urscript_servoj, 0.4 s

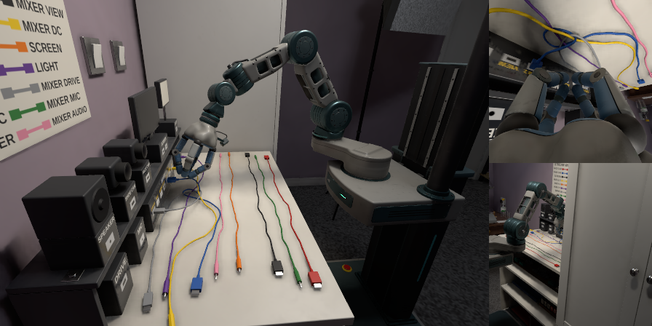R joints 59 -67 27 98 -17 24 -65, 656 20 100, 44 33 -84, 2 93 37, 15, tips 0 -17 158, 16 0 157, 0 17 157, -17 0 157. Torso joints 542. Base. Camera 553 721 430, -10 -91 -40, -99 10 1
servoj([1.0299, -1.1681, 0.4675, 1.7145, -0.2936, 0.4226, -1.1312])
rq_move(232)
set_thumb([0.000, -0.017, 0.158])
set_index([0.016, 0.000, 0.157])
set_middle([0.000, 0.017, 0.157])
set_ring([-0.017, 0.000, 0.157])
set_torso([0.542])
set_base([0.000, 0.000, 0.0000])

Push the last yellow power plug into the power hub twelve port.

servoj([0.9229, -1.1830, 0.5573, 1.5746, -0.3961, 0.4877, -1.2178])
set_base([0.000, 0.000, 0.0002])
